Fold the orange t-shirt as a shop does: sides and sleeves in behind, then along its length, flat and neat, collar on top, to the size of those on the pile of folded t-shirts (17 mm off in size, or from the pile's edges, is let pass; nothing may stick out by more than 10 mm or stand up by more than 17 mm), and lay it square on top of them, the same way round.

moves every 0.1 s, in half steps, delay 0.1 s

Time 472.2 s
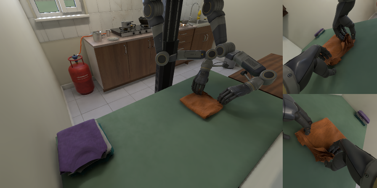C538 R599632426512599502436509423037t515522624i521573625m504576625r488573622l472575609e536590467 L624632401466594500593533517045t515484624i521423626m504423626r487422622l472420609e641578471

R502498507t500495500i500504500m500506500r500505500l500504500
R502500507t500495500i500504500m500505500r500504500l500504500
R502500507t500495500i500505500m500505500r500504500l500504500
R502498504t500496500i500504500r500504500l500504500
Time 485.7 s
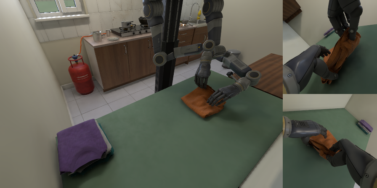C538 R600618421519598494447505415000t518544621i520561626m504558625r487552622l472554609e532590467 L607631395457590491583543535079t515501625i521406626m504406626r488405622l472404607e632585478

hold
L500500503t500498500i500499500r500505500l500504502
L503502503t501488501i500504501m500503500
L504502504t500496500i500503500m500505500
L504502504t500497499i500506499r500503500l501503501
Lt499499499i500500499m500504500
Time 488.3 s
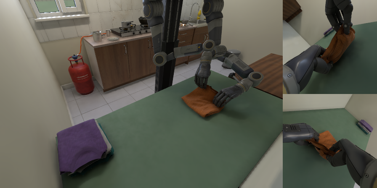C538 R600618421519598494447505415000t518544621i520561626m504558625r487552622l472554609e532590467 L613634398457590491583543535002t517456619i520438624m504438623r488438622l472436609e634585479

L499500501502500494500t501490496i500511497m500506499r500504500
L497500500502500494500t500495499i500509498m500505499r500503500l500503500
Lt499498500i500507499m500504499r500504499l500503500
Lt499501501i500505499m500503500
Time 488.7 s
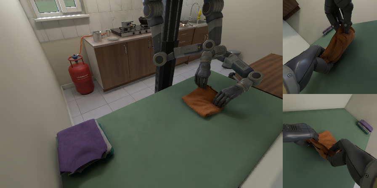C538 R600618421519598494447505415000t518544621i520561626m504558625r487552622l472554609e532590467 L613634398460591492585540536003t517458621i521439625m504440625r488442622l472440609e634585479

L497498503t499502501i500503499l500502500
Lt499502501i500502500r500502500
Lt499502501i500501500m500501500
Lt499502501
Lt499502501r500501500l500501500
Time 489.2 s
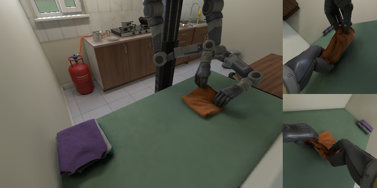C538 R600618421519598494447505415000t518544621i520561626m504558625r487552622l472554609e532590467 L613634398460591492585540536008t516464624i521441625m504441625r487445622l472443609e634585479

hold
Lr500501500
hold
Lt499500500
L499500501t499501500i500499500r500498500l500498500
Lt500499500
Lt501490497i500504499m500502499r500501500l501500500
L499500501t502482493i499509497m501505498
Lt502478491i499511496m501506497
Lt503473487i499515494m501508496l500501500
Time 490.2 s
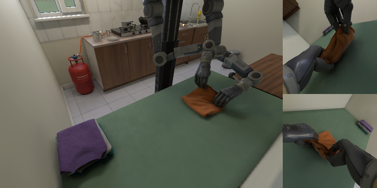C538 R600618421519598494447505415000t518544621i520561626m504558625r487552622l472554609e532590467 L613634398460591492585540536004t516461623i521441625m504442625r487445622l473443609e634585479

Lt504467482i499519492m500510496
Lt505467481
Lt505467480i500520491m500511495l500501500
Lt506466480i501521491m501512495r500502499
Ll500501500
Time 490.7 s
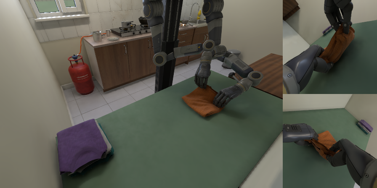C538 R600618421519598494447505415000t518544621i520561626m504558625r487552622l472554609e532590467 L613634398460591492585540536001t515459622i520441625m503442625r487445622l472444609e634585479

Ll500501500
Li497522491r500502500l500501500
hold
Lt504465480m501513494r500502500l500501500
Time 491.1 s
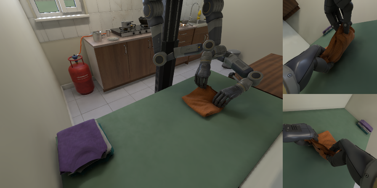C538 R600618421519598494447505415000t518544621i520561626m504558625r487552622l472554609e532590467 L613634398460591492584540536001t518459623i528444625m504442625r487446622l472445609e634585479

Li490517492r500503499l500501500
Lt502463479i490517492l500501500
Li494520491l500501500
Li500523489
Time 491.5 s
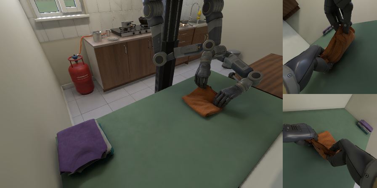C538 R600618421519598494447505415000t518544621i520561626m504558625r487552622l472554609e532590467 L613634398460591492584540536001t516458623i521442625m504443625r487448622l472447609e634585479

Li497523490m500514494
hold
hold
L499498501r501502500l500501500
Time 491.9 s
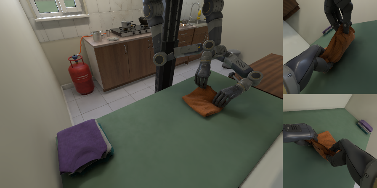C538 R600618421519598494447505415000t518544621i520561626m504558625r487552622l472554609e532590467 L613634398460591492585540536000t516458623i524443626m502443625r487448622l472447609e634585479

L500494500501502499500t505463479
R497498503501502501500 L500490500500502497500
L499484499501502496500
L499480499502502494500
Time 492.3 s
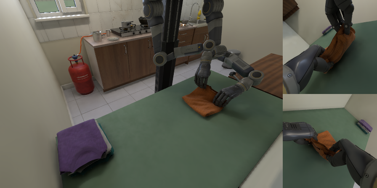C538 R599618421518598495447505416000t518544621i520561626m504558625r487552622l472554609e533590467 L613633398461592493585539535000t517458623i524442626m502444626r488450622l472448609e634585479

R497498503501500501500 L499476499502502494500t504464478
R497498503503502503500 L499476499502504494500i495523489
R497500503 L499476499501504496500m503513494
R497500503500502503500 L501476499501504496500
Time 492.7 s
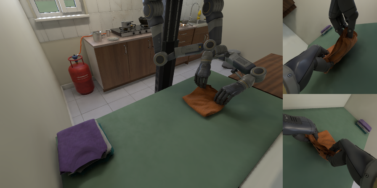C538 R599617421517599496446506416000t518544621i520561626m504558625r487552622l472554609e533590467 L613628397465594495588534533000t517458623i524442626m502444626r488450622l472448609e634584478

R497500503502502504500 L501476499502504494500
R497498503503504503500 L500476497504504496500
R496498504503504503500 L500478497503506497500
L500478497501506496500
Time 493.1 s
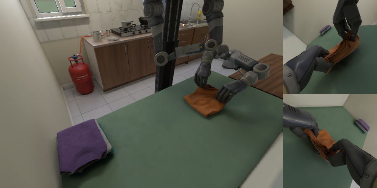C538 R599618422514599497444506418000t518544621i520561626m504558625r487552622l472554609e535590466 L614624397468595498590531531000t517458623i524442626m503444626r488450622l472448609e635583476

R496500504500502503500 L500476497501504496500
R496500504500504503500 L499478499503504497500
R499498504501504501500 L501482499503504497500
R499498504501502501500 L501488499
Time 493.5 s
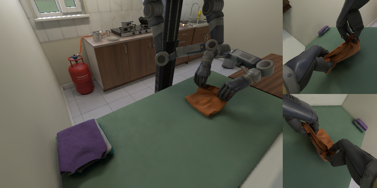C538 R598618422512599497442505419000t518544621i520561626m504558625r487552622l472554609e535589465 L614619396471596501592528529000t517458623i524442626m503444626r488450622l472448609e636581473

R497500503501500501500m501487494 L500490500501502499500
hold
Rr500499500
hold
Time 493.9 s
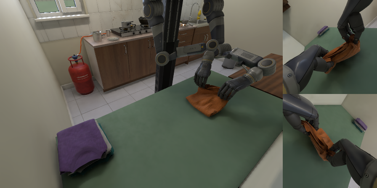C538 R598618423512599498442506419000t518544621i520561626m504558626r487552622l472554609e536589465 L615618396472596502592527528000t517458623i524442626m503444626r488450622l472448609e636580472

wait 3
R496496499501502499500 L496496502
R494492498 L494492500500502503500
R493490496503500497500 L492490501502502504500
R493492496503500497500 L492490501502502504500
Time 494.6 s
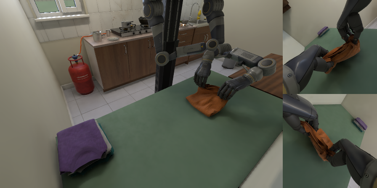C538 R598617422513599499441507420000t518544621i520561626m504558626r487552622l472554609e536589465 L614617396470595502592528527000t517458623i524442626m503444626r488450622l472448609e636580472

R493492496503502497500 L493492502
R493492496503502497500 L493492502501502501500
R494492498 L493492502503502503500
R494492498501502499500 L493494502
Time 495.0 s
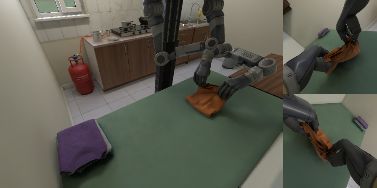C538 R596615421515599501441510420000t518544621i520561626m504558626r487552622l472554609e535589465 L612615396469595504592529526000t517458623i524442626m503444626r488450622l472448609e636579471

L496496502501502501500
R497498500500500497500
hold
R499498501500500500500
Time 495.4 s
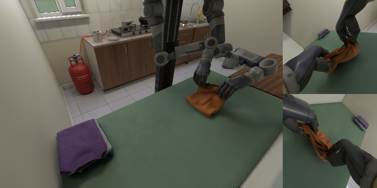C538 R596615420516599501440511421000t518544621i520561626m504558626r487552622l472554609e535589465 L612615396468594505592530526000t517458623i524442626m503444626r488450622l472448609e636579470

hold
hold
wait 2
R499496501 L499494501
R499488501e500486494 L499486501e506488500
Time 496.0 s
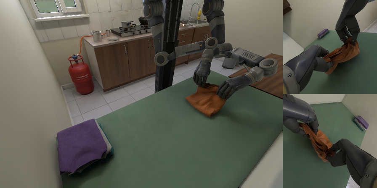C538 R596614420516599501440511421000t518544621i520561626m504558626r487552622l472554609e535589465 L612615396468594505592530526000t517458623i524442626m503444626r488450622l472448609e636579470

R499474501e498472496 L499472501e506472500
R499460501e500462497 L499458501e503462500
R497448503e503458497 L497448503e501460499
R497452503e503458497 L499452504e500460497
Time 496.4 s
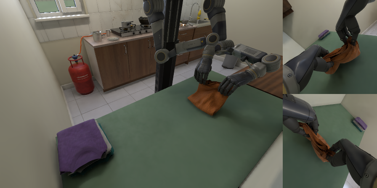C538 R596607420516599501440511421000t518544621i520561626m504558626r487552622l472554609e535584464 L612608395468595505592530526000t517458623i524442626m503444626r488450622l472448609e637574470

R499460501e501460499 L499460501e500460497
R499464501e500462500 L499462501e500460497
R499462501e500460500 L499462501e501460499
R499460501e499460499 L499460501e501458499
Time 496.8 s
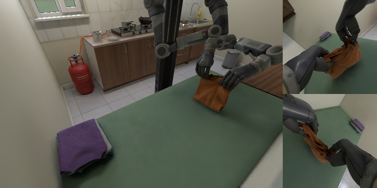C538 R596598420516599501440511421000t518544621i520561626m504558626r487552622l472554609e535575464 L612599396468594505592530526000t517458623i524442626m503444626r488450622l472448609e636565470

R499460501e499460499 L497460503e501458499
R499462501e500460500 L497460503e499458499
R497462503e500460500 L499460501e499458499
R497470503e496462502 L499468501e501458499
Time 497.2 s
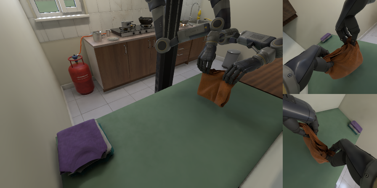C538 R596589420516599501440511421000t518544621i520561626m504558626r487552622l472554609e535567464 L612590396468594505592530526000t517458623i524442626m503444626r488450622l472448609e636557470

R499484501e496472502 L499482501e501470499
hold
hold
hold
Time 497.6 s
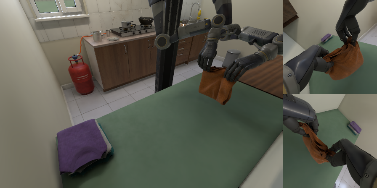C538 R596587420516599501440511421000t518544621i520561626m504558626r487552622l472554609e534561464 L612587396468594505592530526000t517458623i524442626m503444626r488450622l472448609e636551470

R499496501
hold
hold
hold
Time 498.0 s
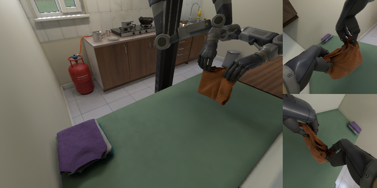C538 R596587420516599501440511421000t518544621i520561626m504558626r487552622l472554609e535561464 L612587396468594505592530526000t517458623i524442626m503444626r488450622l472448609e637551470

hold
hold
hold
hold
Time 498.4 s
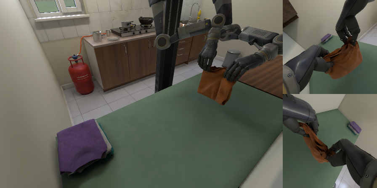C538 R596586420516599501440511421000t518544621i520561626m504558626r487552622l472554609e535561464 L612587396468594505592530526000t517458623i524442626m503444626r488450622l472448609e637551470

hold
hold
hold
hold
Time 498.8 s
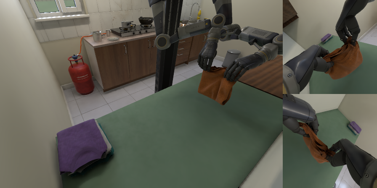C538 R596586420516599501440511421000t518544621i520561626m504558626r487552622l472554609e535561464 L612587396468594505592530526000t517458623i524442626m503444626r488450622l472448609e637551470

hold
hold
hold
R495496503500498500500 L497496503499498501500
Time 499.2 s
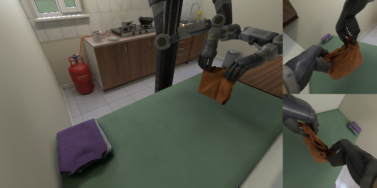C538 R596586420516599501440511421000t518544621i520561626m504558626r487552622l472554609e535561464 L612587396468594505592530526000t517458623i524442626m503444626r488450622l472448609e637551470

R490494502500496500500 L496494507499496501500
R487492502501492501500 L495490509499492501500
R483490504503490500500 L491488510497488503500
R478488504503488500500 L489488512497486503500
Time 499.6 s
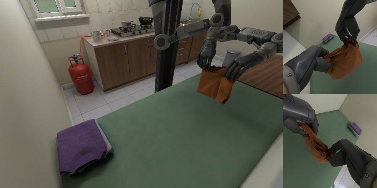C538 R594585421515599503444511418000t518544621i520561626m504558626r487552622l472554609e533562465 L611586396466594502590532530000t517458623i524442626m503444626r488450622l472448609e636553472

R473486503501486501500 L488486513497484503500
R475486502501484501500 L487486515496484504500
R475488502503484500500 L487486515498484506500
R473490500503484500500 L485488514498482506500
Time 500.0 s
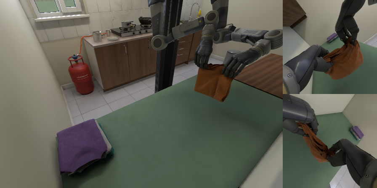C538 R589583421515599506453512413000t518544621i520561626m504558626r487552622l472554609e529563467 L609583399463593496585535539000t517458623i524442626m503444626r488450622l472448609e633558480

R472490502503486503500 L484488515496482504500m502514493
R472490502502486504500 L485490516497484503500
R472492499502484504500 L484490515499484501500
R473492497502484504500 L482492514499482501500
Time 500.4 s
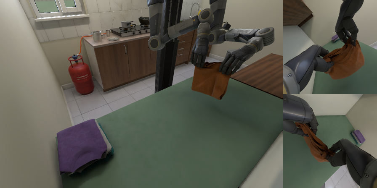C538 R583581421512599510463513408000t518544622i520561626m504558626r487552622l472554609e525564470 L606581402462592489578538550000t517458623i524443626m505443626r488450622l472448609e629562488

R472490499500484503500 L481492515497482503500
R472492499500484503500 L481492515497482503500
R472492499500486506500 L481490515496482502500
R471492496500486506500 L478492516496484502500
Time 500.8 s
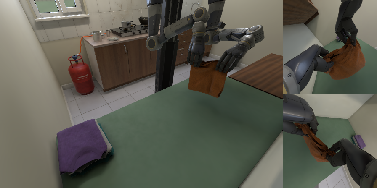C538 R577579420508599512475513404000t519544622i520561626m504558626r487552622l472554609e522565473 L602579404462591482570541559000t517458623i524443626m505443626r488450622l472448609e626565497

R471492496502484504500 L477494514499484501500
R470494498500484503500 L477494514499482501500
R470494498500486503500 L477492514497482503500
R469494496500486506500 L474492514497482503500
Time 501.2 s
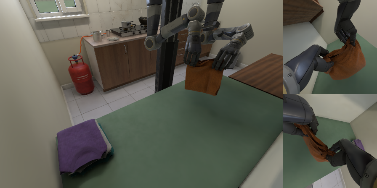C538 R570578419503599513486513402000t519544621i520561626m504557625r487552622l472554609e519566477 L597578407464590476561542567000t517458623i524443626m505443626r488450622l472448609e623567506

R469494496500484506500 L473494516496482502500
R467496495502484504500 L474496514496482502500
R466496496500484503500 L473496516499484501500
R466496496499486504500 L473496516499484501500
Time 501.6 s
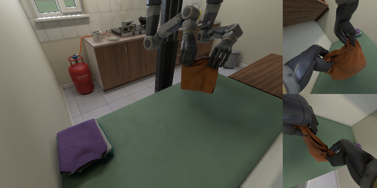C538 R563577418498599514497514401000t519544621i520561626m504557625r487552622l472554609e518567480 L591577409466589469550545574000t517458623i524443626m505443626r488450622l472448609e621567515

R464496498499486504500 L470496516497482500500
R463496497499484504500 L467496516497482500500
R461496495499486504500 L466496515499482501500
R460498497500486506500 L463496515499482501500
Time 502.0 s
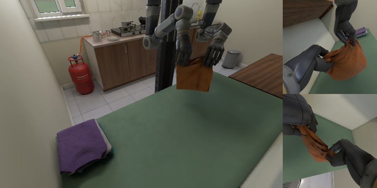C538 R555576417494599513508513401000t519544621i520561626m504557625r487552622l472554609e517567485 L585576412470588464540546579000t516458623i524443626m505443626r488450622l472448609e621567523

R460498497499486504500 L461496514497482500500
R459498495499486504500 L458496514497482500500
R456496496499486504500 L456498514500482500500
R456496496499484504500 L454498513500482500500
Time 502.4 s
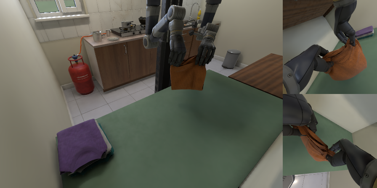C538 R546575415489599511519513403000t520544621i520561626m504557625r487552622l472554609e516567489 L576576415475588459529547583000t516458623i524443626m505443626r488450622l472448609e622566527

R454498497499484504500 L454498513499482501500
R453498496499486504500 L451498513499482501500
R454498494499486504500 L448498513499482501500
R453498496499486504500 L448498513497482500500
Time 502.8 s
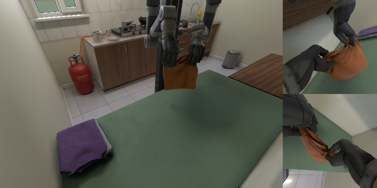C538 R535575414485598509529513405000t520545621i520561626m504557625r487551622l472554609e517567492 L565576418481587456517548586000t516457623i524443626m505443626r488450622l472448609e624567524

R453498496499486504500i500473488 L448496513497482500500
R456500496499488504500 L453496511500484500500
R463500497499490504500 L461498511500486500500
R474498499499492504500 L472498507499490501500
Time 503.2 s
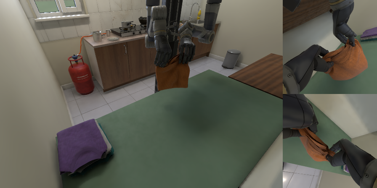C538 R525575412482598507538514409000t520545621i519561626m504557625r487551622l472554609e518567492 L554575420487587453506549587000t516457623i524443626m505443626r488450622l472448609e624567514

R484498500500494503500 L482498505499494501500
R492498501 L492498506500496500500
hold
hold
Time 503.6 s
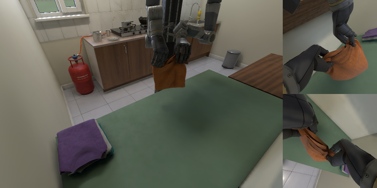C538 R522575412480598506542514410000t520545621i518561626m504557625r487551622l472554609e518567491 L550575420489587451502549587000t516457623i524443626m505443626r488450622l472448609e622567507

hold
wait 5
B500497501
B499491504
B498483507
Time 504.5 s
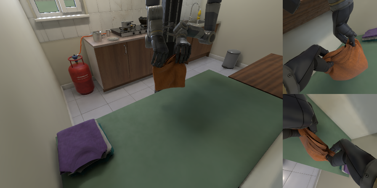C538 R522575412480598506541514410000t520545621i518561626m504557625r487551622l472554609e517567491 L550575420489587451502549587000t516457623i524443626m505443626r488450622l472448609e622567507

B498475509
B497469512
Rt501531482 B497463515
B496457517
